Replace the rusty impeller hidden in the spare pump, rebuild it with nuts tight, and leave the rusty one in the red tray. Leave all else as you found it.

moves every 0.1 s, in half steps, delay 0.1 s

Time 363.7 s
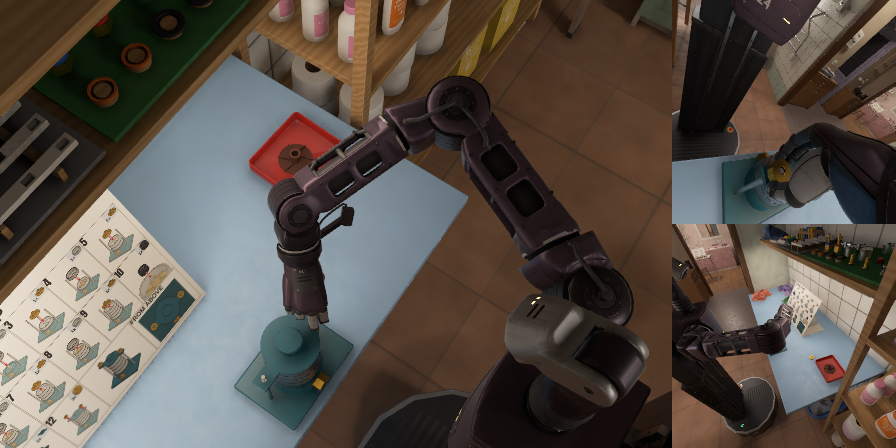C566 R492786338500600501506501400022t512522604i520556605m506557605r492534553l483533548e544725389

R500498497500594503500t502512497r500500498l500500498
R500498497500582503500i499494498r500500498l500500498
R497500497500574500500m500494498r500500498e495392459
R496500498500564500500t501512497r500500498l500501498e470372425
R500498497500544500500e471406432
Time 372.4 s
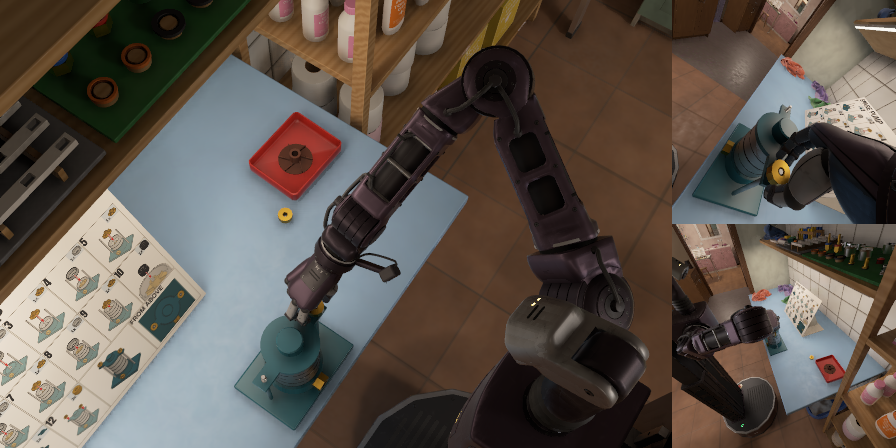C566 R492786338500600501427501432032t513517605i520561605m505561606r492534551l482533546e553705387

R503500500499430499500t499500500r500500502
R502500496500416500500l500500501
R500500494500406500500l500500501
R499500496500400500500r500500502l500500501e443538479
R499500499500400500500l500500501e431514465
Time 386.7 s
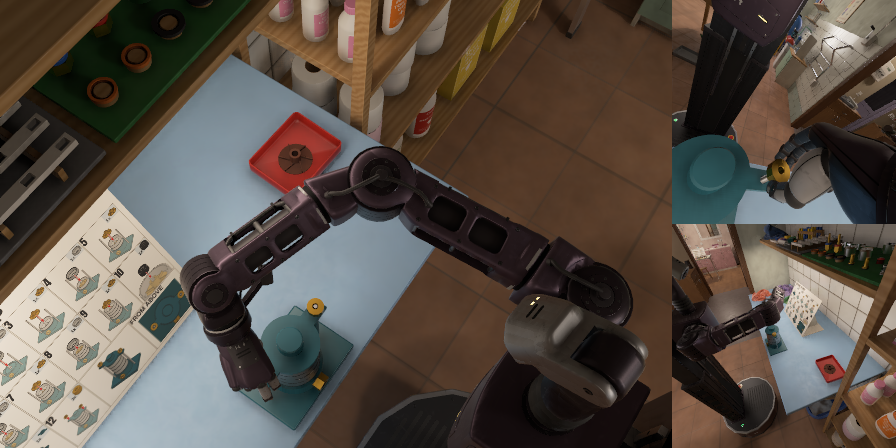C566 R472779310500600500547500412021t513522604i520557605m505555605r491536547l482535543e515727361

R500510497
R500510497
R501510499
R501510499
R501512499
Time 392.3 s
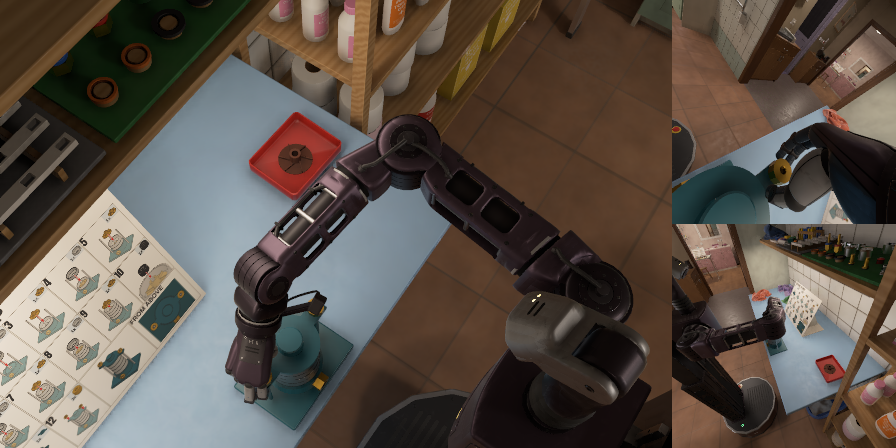C566 R473785310500600500485500401030t512518604i520561605m505561605r491535553l482533549e525731375

R499500496500392500500
R499498496500422500500
R500500497501462501500r500499501
R501500499
R503500500503498500500
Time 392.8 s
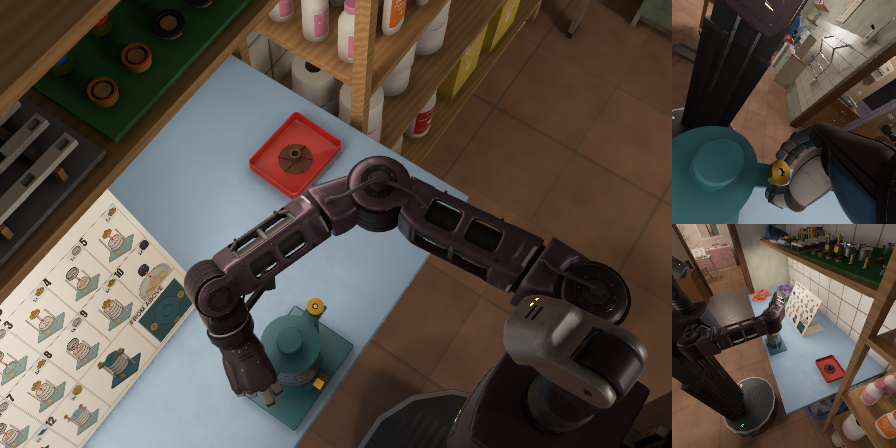C566 R472785310500600499547499412031t512518604i520561605m505562605r492534555l482533550e515737363

Rr500500501
hold
hold
hold
hold
Rt501504500i500496500m500496500e500490500
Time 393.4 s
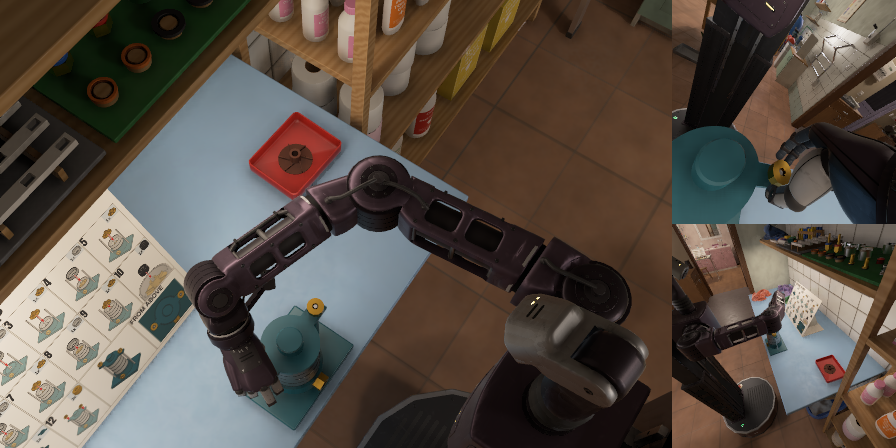C566 R472785310500600500547500412031t512518604i520561605m505562605r492534556l482533550e515737363

R500498497500502500500
Ri500496500
Rt500498500i500496500m500496500
R501500499500502500500i500496500
R501500499501512501500i499501500m500496500
R500500500501546501500t500503500i499499500m501500500
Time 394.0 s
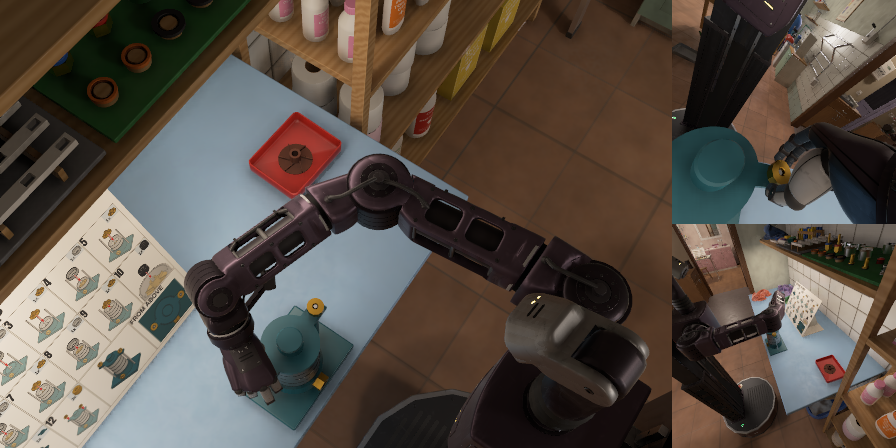C566 R472785310500600500546500411025t512519604i521556605m505556605r492534556l482533550e515735363

R500500500500584500500t501508499i499497499m500498499r500500498l500500499e540480556
R500500500500604500500t501513497i499494498m500496498l501500498
R501498499499608501500t501512497i499493498m499494498r500500497
R501498499499598501500i499492498m500493498l501500498e535426527
R500498497499586501500r500500498l501500498
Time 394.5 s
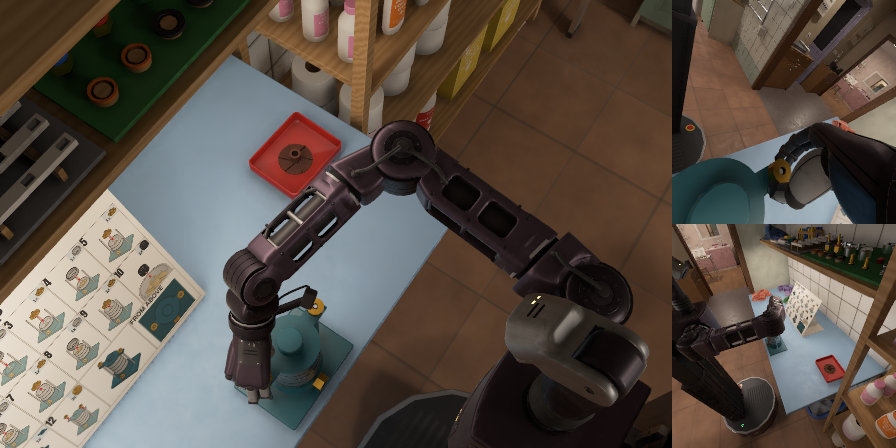C566 R472785310500600501480501402021t512522604i520556605m505556605r492534554l482533548e524729374

R500498497499578501500r500500498
R501498499499566501500t502511498r500500498l500500498
R503498500500558500500r500500498l500500498e499434463
R503500497500554497500e500496497
R503500497500558500500r500500498l500500498e499548525
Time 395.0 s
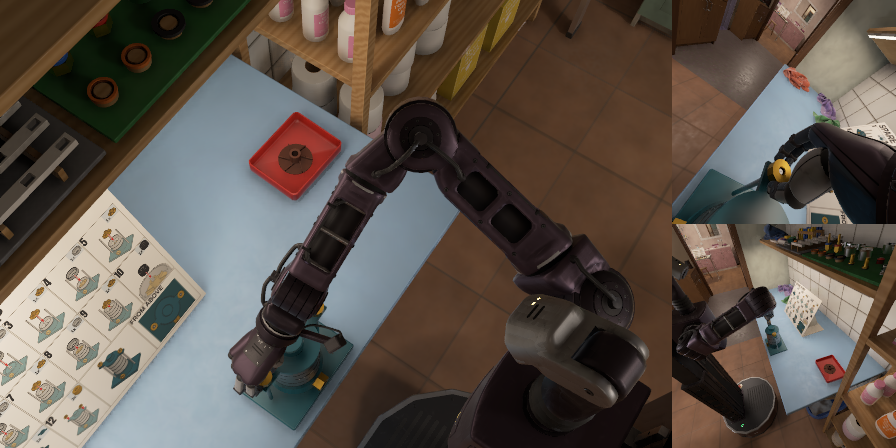C566 R472785310500600501425501433021t512522604i520555605m506556605r492534551l482533546e526706368

R501500499500578500500
R500498500499598501500
R500498497500608503500t503511497r500501499l500501499e460518458
R500500497501612501500e451494431
R500500497503610500500
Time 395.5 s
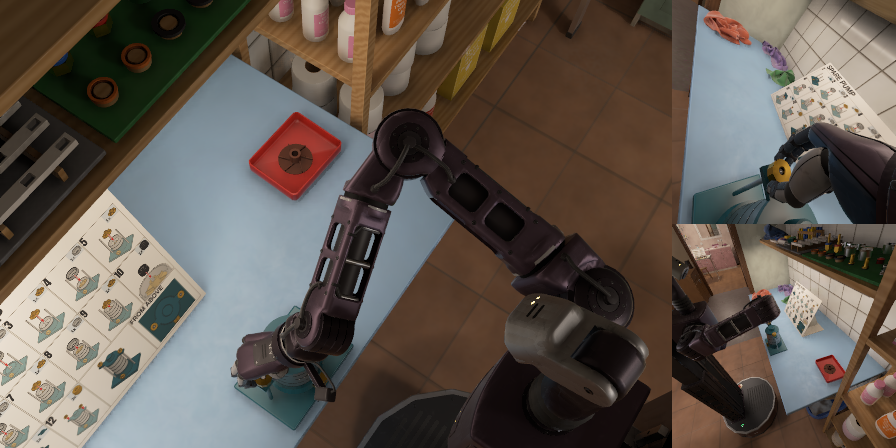C566 R472785310500600499400500499021t512522604i520555605m506556605r492534549l482533544e522715368

R501498499503600500500e458484414
R501498499501564501500t503512497m499494498r500501499l500501500
Re492486473
R501498499501506499500
hold
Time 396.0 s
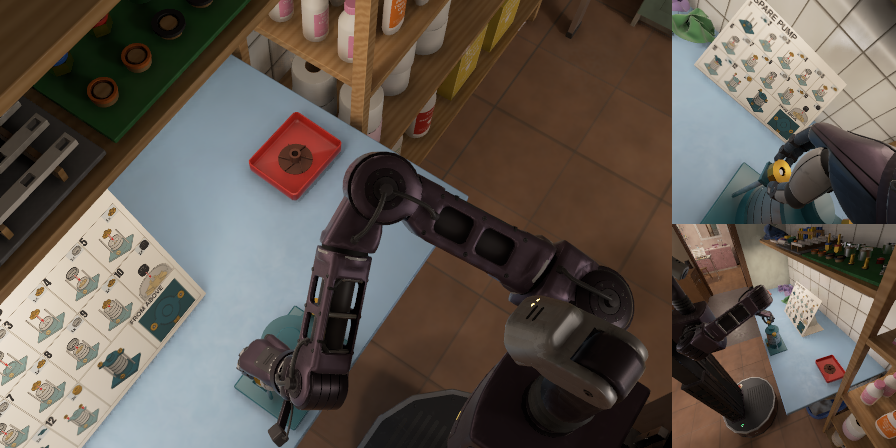C566 R472785310499600500421499561021t512522604i520555605m505555605r492535547l482535543e514712353

hold
Ri499494498m500495498r499501499
R501498499500498500500t501506499i499497499m500498499
R501498499500488500500t500499500i500501500m500501500r500499500
R501498499500454500500t500497500i500502500m500502500r501499500e518510543
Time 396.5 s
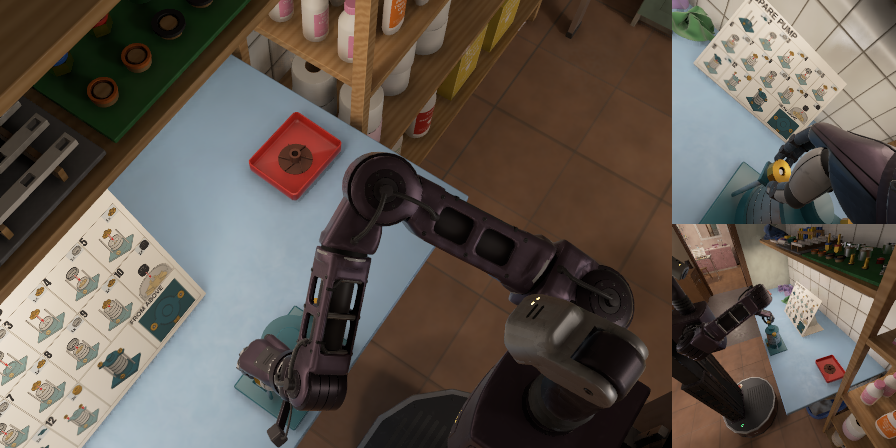C566 R472785310500600500420500560022t513521604i520556605m505556605r491536547l482535543e514711352

R501498499499416499500t500496500i500504500m500504500
R503500500499396499500
R503500500500392500500i500503500m500503500r500500501l500500501
R503500497500392500500i500502500r500498502l501498502e544490552
R503500497500394500500r499499505l501498503
